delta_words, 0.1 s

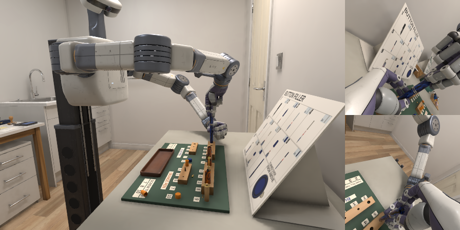R 165 157 841, -1 100 -2, -16 2 99, 8, tips 14 35 124, 24 59 125, 6 58 124, -10 41 59, -21 40 53. L 168 234 845, -59 0 -81, -81 0 59, 9, tips 15 -35 125, 24 -58 125, 6 -59 125, -10 -43 56, -22 -41 51. Base. Camera 1121, -1 18 98, 100 3 0

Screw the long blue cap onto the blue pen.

R up 1 tipaway 1 cw 25 close 8t502509497i499494498m500497498r500501499l500500499 L up 1 tipaway 0 close 9t504477491i498513495m499510495r500501500l501501501 B500500500
